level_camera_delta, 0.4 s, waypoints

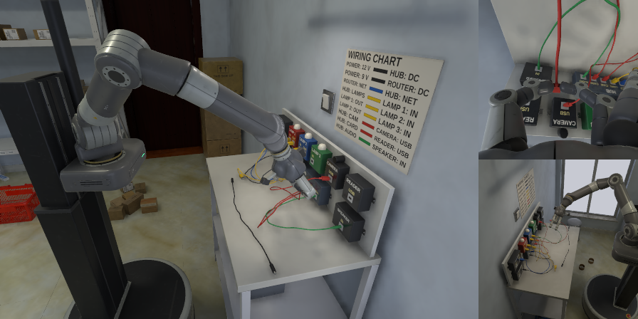R 210 497 744, 47 87 16, -38 4 93, 9, tips 0 -20 158, 30 124 157, 0 13 160, -30 126 155. Camera 671, 0 45 89, 100 1 0

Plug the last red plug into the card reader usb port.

R556489444498522499491t500507496i500499500m500489494r500499501
